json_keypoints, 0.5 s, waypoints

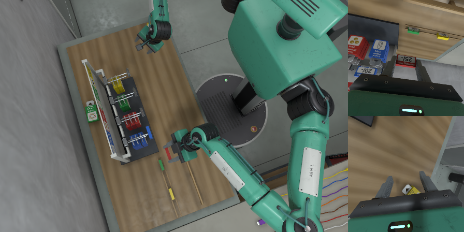R 453 -356 968, 33 -35 -88, 38 -80 46, 68. L 566 167 1073, 60 -5 -80, 9 100 1, 48. Base. Camera 596 251 2051, -11 -21 -97, -90 44 1
{"right": {"points": [413.3, -314.3, 1073.0, 435.8, -320.9, 947.4, 469.6, -391.2, 987.8]}, "left": {"points": [493.2, 173.2, 1168.5, 568.6, 201.0, 1073.3, 562.4, 133.6, 1072.7]}, "base": [0.0, 0.0, 0.000]}

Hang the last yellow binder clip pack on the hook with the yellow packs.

{"right": {"points": [394.1, -405.8, 1070.3, 355.2, -402.4, 948.7, 426.0, -453.7, 956.2]}, "left": {"points": [482.0, 33.7, 1233.6, 554.8, 57.8, 1136.1, 548.3, -4.7, 1136.0]}, "base": [0.2, 0.3, 0.000]}
